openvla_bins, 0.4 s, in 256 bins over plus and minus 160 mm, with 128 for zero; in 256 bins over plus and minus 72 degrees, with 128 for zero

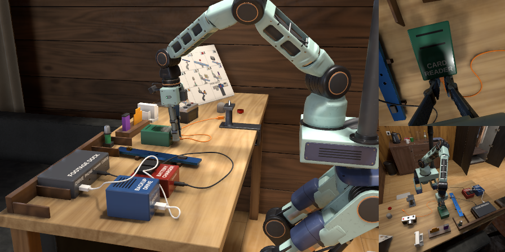R -46 32 1455, 9 95 29, 23 -30 92, 13. Base. Camera 506, -1 -95 -30

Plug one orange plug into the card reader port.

126 128 128 128 128 128 13 128 128 128
